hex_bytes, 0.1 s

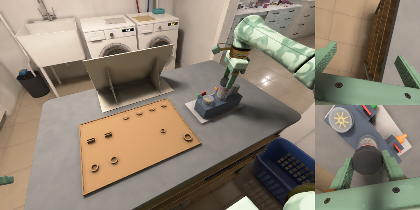R 306 356 516, 0 100 0, 8 0 100, 53. L -493 446 117, -18 91 38, 91 0 42, 110. Base. Head -25 44. Camera 526, 0 70 72, 100 0 0

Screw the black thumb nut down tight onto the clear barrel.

7FF80080080780EA94984800800800800800800000800800800800800
